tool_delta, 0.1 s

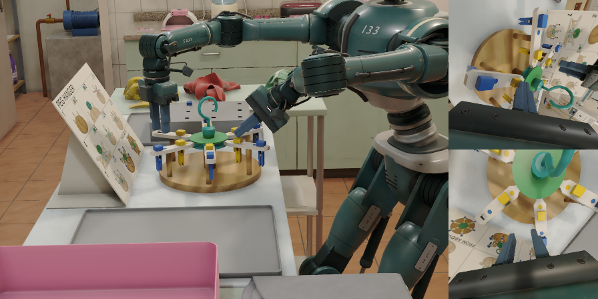R -178 553 1826, 2 100 1, 64 -1 -77, 32. L 23 567 1812, -74 65 19, -63 -76 17, 0. Base. Camera 697, -1 32 95, 100 3 0

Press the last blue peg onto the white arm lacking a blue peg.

R548453506500500486500 L500500500500500500501 B500500500
